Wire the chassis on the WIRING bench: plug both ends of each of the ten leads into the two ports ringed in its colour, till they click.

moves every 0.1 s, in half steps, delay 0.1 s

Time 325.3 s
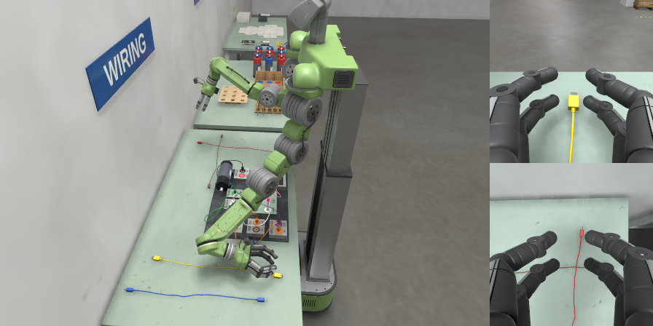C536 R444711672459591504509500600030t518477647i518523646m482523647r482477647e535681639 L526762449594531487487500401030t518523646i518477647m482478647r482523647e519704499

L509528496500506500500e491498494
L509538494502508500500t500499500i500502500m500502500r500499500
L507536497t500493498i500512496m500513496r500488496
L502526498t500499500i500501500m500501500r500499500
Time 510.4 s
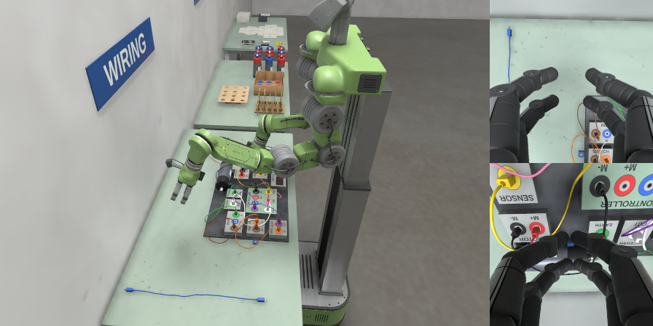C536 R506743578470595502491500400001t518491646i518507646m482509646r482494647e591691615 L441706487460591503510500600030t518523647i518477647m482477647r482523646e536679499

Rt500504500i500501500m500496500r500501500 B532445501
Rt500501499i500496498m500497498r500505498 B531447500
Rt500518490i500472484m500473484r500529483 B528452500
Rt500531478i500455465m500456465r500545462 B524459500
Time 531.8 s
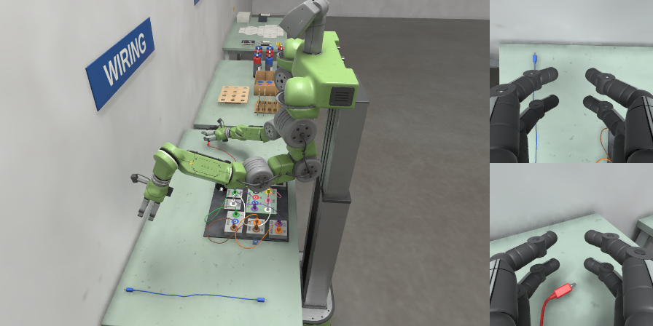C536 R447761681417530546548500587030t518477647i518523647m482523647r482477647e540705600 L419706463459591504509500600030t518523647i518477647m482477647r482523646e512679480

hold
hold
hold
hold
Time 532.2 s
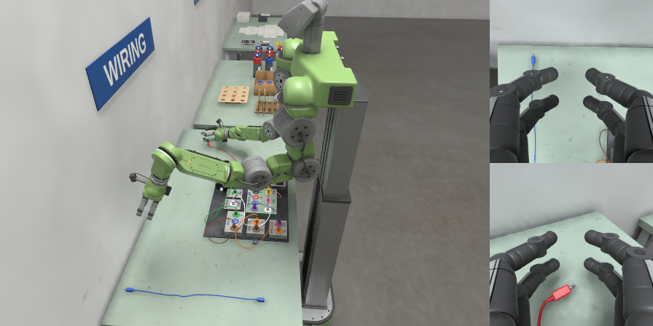C536 R445763683417531546548500587030t518477647i518523647m482523647r482477647e540705601 L416707465460592503509501600030t518523647i518477647m482477647r482523646e511679480

R505490497497490493500 L507498493
R498488500493480482500
R493490503489468473500
R493492505488460467500
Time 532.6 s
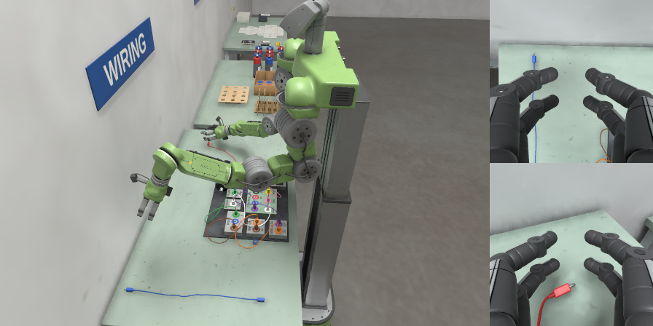C536 R446761682415539537540499592030t518477647i518523647m482523647r482477647e538700604 L417706464459591504509500600030t518523647i518477647m482477647r482523646e512679480

R495492505489456461500
R496492501491452460500
R498490500495450462500
R498490498498450465500
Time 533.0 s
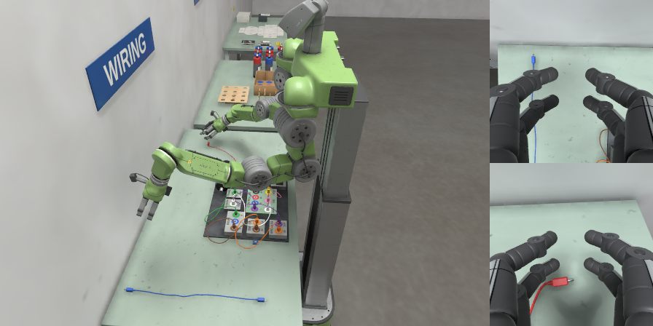C536 R444761682422562506507499600030t518477647i518523647m482523647r482477647e531687618 L417707465460591503509500600030t518523647i518477647m482477647r482523646e511679480

R497490495504450466500
R495492493506448469500
R495492493507448471500
R497492493511446472500
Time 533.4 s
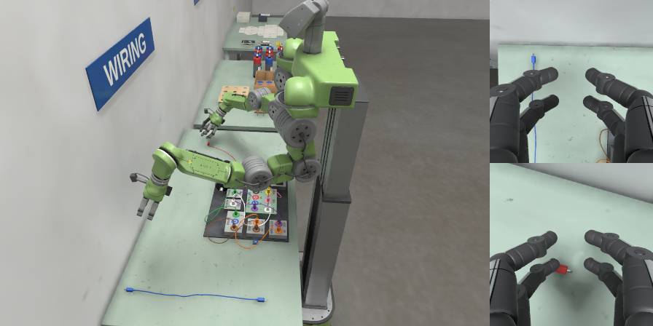C536 R444760681441579482470499595030t518477647i518523647m482523647r482477647e522681631 L417707465460591504509500600030t518523647i518477647m482477647r482523646e512679480

R500494490513446474500
R500494490515448476500
R500494488516448479500
R501492486520448479500
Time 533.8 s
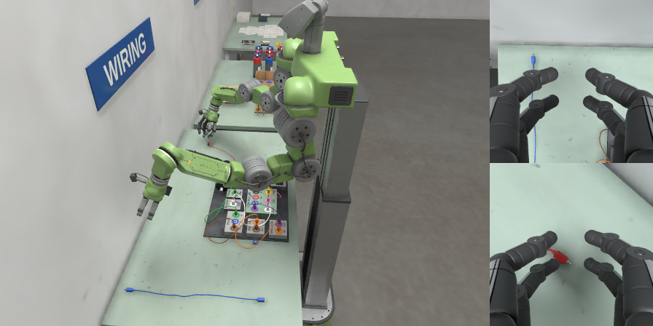C536 R444760679466590472436499576030t518477647i518523647m482523647r482477647e510674639 L417707465460591503509500600030t518523647i518477647m482477647r482523646e512679480

R503494486522446482500
R505496487523446484500
R506496487525448488500
R506496487524448490500
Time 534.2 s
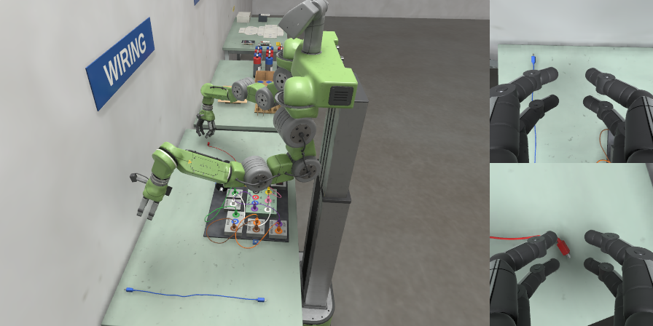C536 R445759677489597479411499545030t518477647i518523647m482523647r482477647e503671638 L417707465460591503509500600030t518523647i518477647m482477647r482523646e512679480

R509498485526448493500
R508498487527446495500
R512500488527446497500
R512498490527448499500
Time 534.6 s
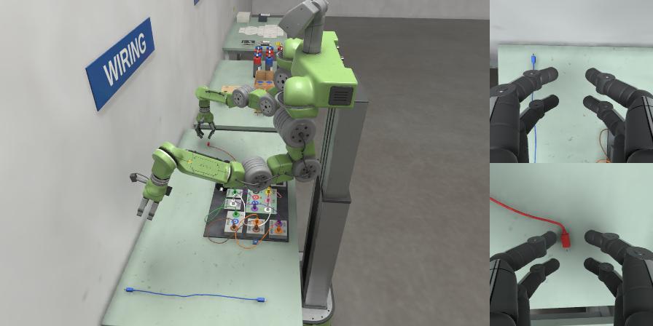C536 R446759675499600496400499507030t518477647i518523647m482523647r482477647e503676629 L417707465460591503509500600030t518523647i518477647m482477647r482523646e512679480

R512500488524448502500
R512500490524446504500
R514502492521444506500
R513502494519444508500
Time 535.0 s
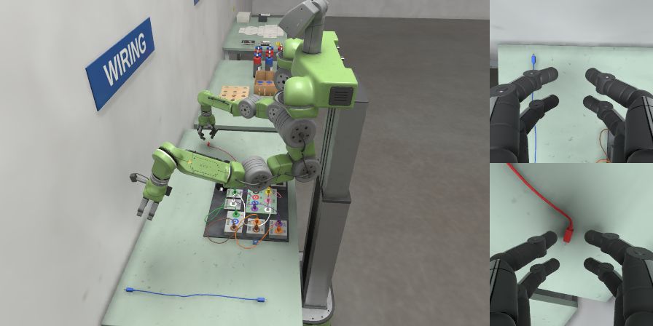C536 R449759674495599513406499467030t518477647i518523647m482523647r482477647e511685619 L417707465460591503509500600030t518523647i518477647m482477647r482523646e512679480

R515502497517444509500
R515502497513442508500
R513502496507442505500
R511502498504442503500
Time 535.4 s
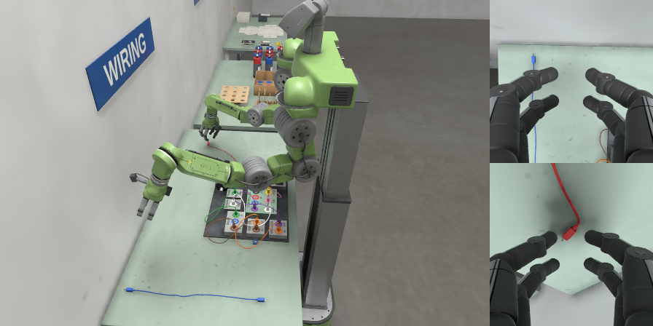C536 R451760673482597519428500431030t518477647i518523647m482523647r482477647e520693612 L417707465460591504509500600030t518523647i518477647m482477647r482523646e512679480

R510502500500440500500
R508502499497440495500
R506500501496442489500
R504500503495442485500
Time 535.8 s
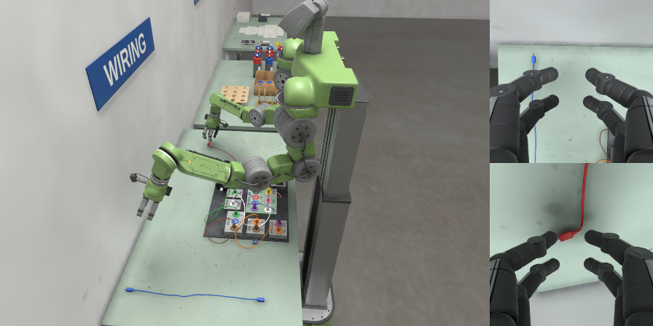C536 R452761673478597509464500407030t518477647i518523647m482523647r482477647e523694613 L417707465460591504509500600030t518523647i518477647m482477647r482523646e511679480

R503500505495444481500
R501498504498444477500
R500498502502446476500
R498496502505446474500
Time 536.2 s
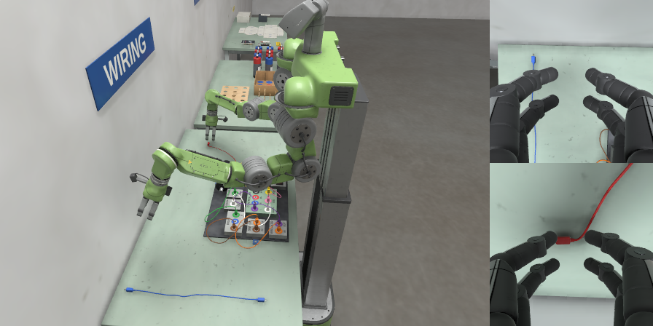C536 R453761674491600500506500400030t518477647i518523647m482523647r482477647e516689620 L417707465460591503509500600030t518523647i518477647m482477647r482523646e512679480

R498498502507448473500
R498496502509448473500
R496498499513448474500
R494498497517450473500
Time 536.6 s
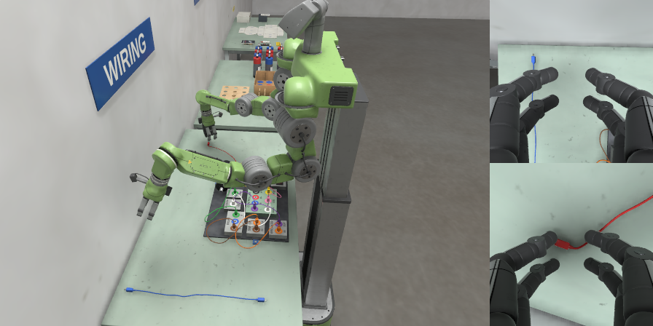C536 R453761675510599505544500410030t518477647i518523647m482523647r482477647e506685623 L417707465460591503509500600030t518523647i518477647m482477647r482523646e512679480

R495498495519452473500
R495498495523452474500
R495498495527454474500
R496500491531454477500
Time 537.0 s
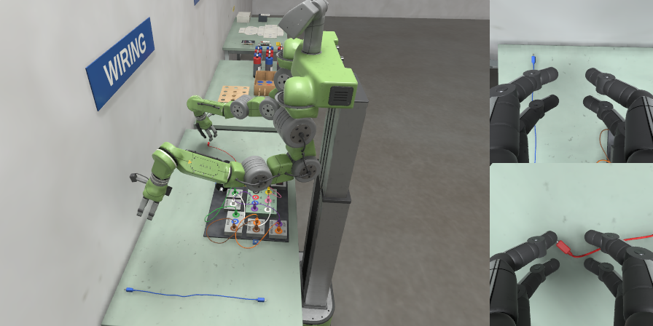C536 R451761675524593526573500432030t518477647i518523647m482523647r482477647e501686619 L417707465460591503509500600030t518523647i518477647m482477647r482523646e512679480

R496498491535456478500
R498500489537458478500
R498502489540460481500
R498504487542460483500
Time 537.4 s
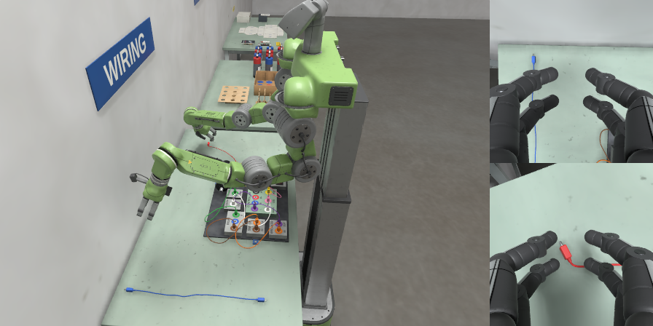C536 R450761674525579556591500459030t518477647i518523647m482523647r482477647e502693609 L417707465460591503509500600030t518523647i518477647m482477647r482523646e512679480

R501504486545462486500
R501506486549466491500
R503508486550468493500
R504508489550470495500
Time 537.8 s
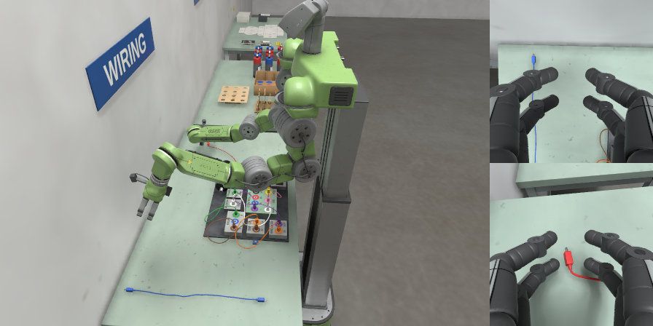C536 R449761672513553584599500484030t518477647i518523647m482523647r482477647e510702599 L417707465460591504509500600030t518523647i518477647m482477647r482523646e512679480

R503506492537478497500
R503504494522486500500
R502500498512492502500
Re513532496
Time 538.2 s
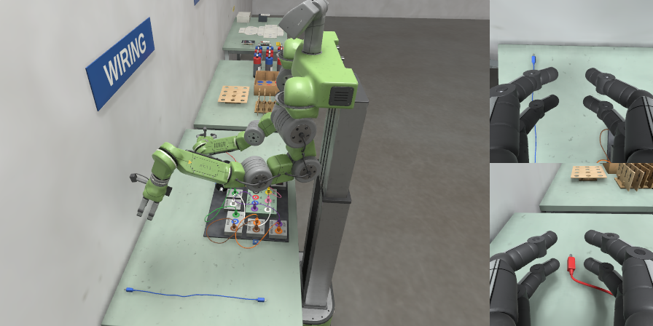C536 R449762670501532595600500499030t518477647i518523647m482523647r482477647e515708595 L417707465460591504509500600030t518523647i518477647m482477647r482523646e512679480

Re507526497
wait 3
Re506528499
R504500501
hold
hold
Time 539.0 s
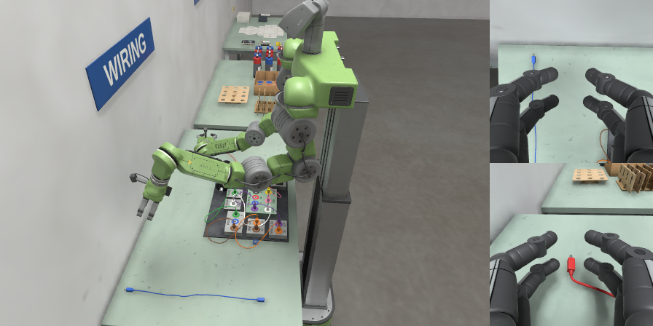C536 R449762671500531595600501499030t518477647i518523647m482523647r482477647e516708595 L417707465460591504509500600030t518523647i518477647m482477647r482523646e512679480

Re506528499
hold
R501508504t500505500i500494500m500495500r500506500
R500528512500500498500
R497540514498498498500t500505500i500494500m500495500r500506500
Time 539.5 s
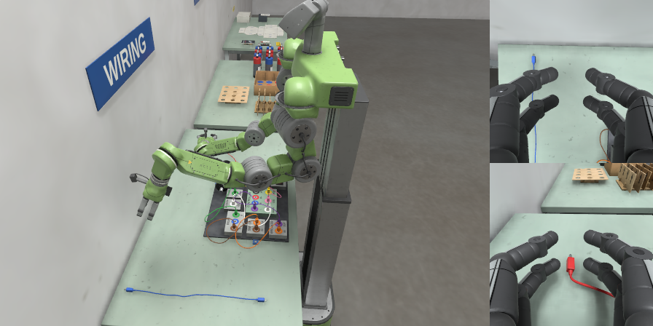C536 R449764671500531595600501499025t518480647i518520647m482521647r482480647e516708595 L417707465460591504509500600030t518523647i518477647m482477647r482523646e512679480

R499536508t500504499i500493498m500494498r500506498
R500526502t500512495i500482492m500483493r500517493
R502518500t500501500i500500499m500499500r500501500
R502510500i500505502r500496502
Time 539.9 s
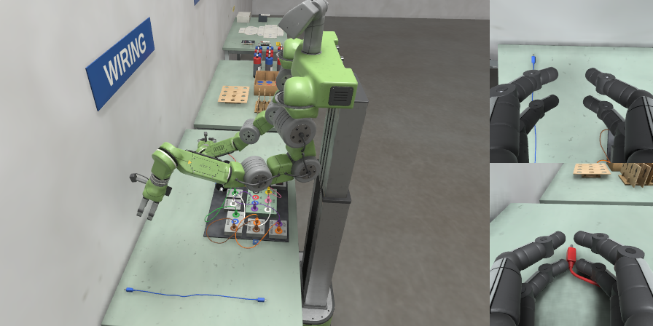C536 R449771673500531595600500500002t518489644i518507643m482510643r482491644e510707597 L417707465460591504509500600030t518523647i518477647m482477647r482523646e512679480

Rm500507504r500492504
Rm500505502r500493502
hold
Rm500503501r500495501
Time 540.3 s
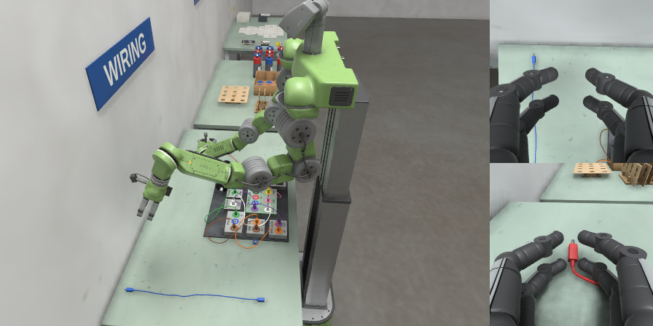C536 R449771673500531595600500500015t518484646i518515647m482515647r482485646e509706597 L417707464459591504509500600030t518523647i518477647m482477647r482523646e512679480

Rr500495501
hold
hold
Rr500497501
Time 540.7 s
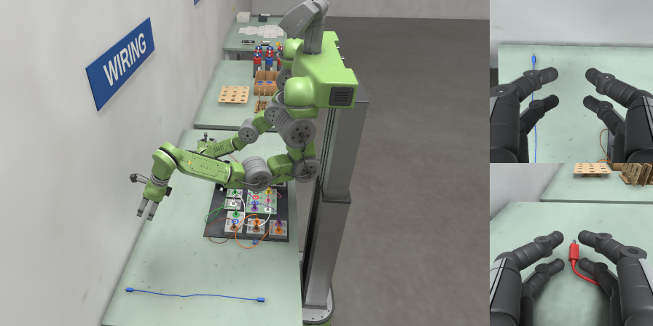C536 R448771673500531595600500500015t518484647i518515647m482516647r482483646e509706597 L417707464460591504509500600030t518523647i518477647m482477647r482523646e512679480

hold
hold
Rr500498501
hold
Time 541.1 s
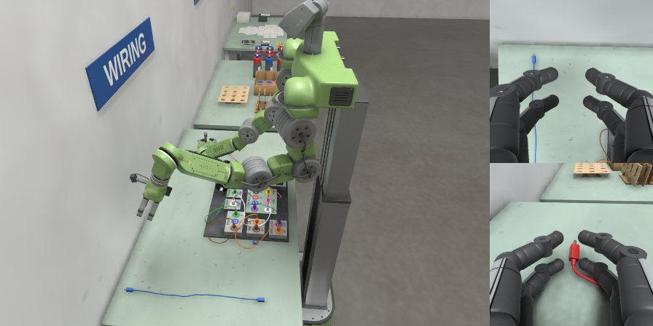C536 R448771673500531595600500500015t518484647i518515647m482516647r482483647e509706597 L417707464460591504509500600030t518523647i518477647m482477647r482523646e512679480

hold
R504500501
Rt500504500i500496500m500496500r500503501
R504498501t500505500i500495500m500494500r500505500
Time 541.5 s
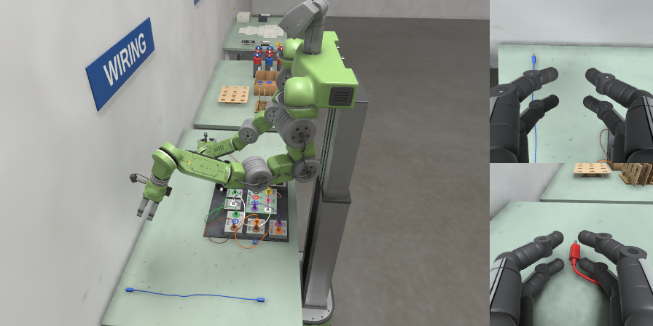C536 R449771673500531595600500500015t518484647i518515647m482517647r482483647e509706597 L417707464460591504509500600030t518523647i518477647m482477647r482523646e512679480

Rt500505500i500495500r500506500
Rt500505500i500495500m500494499r500507499
Rt500505500i500495500m500494499r500507499
Rt500505500i500495500m500494500r500506500
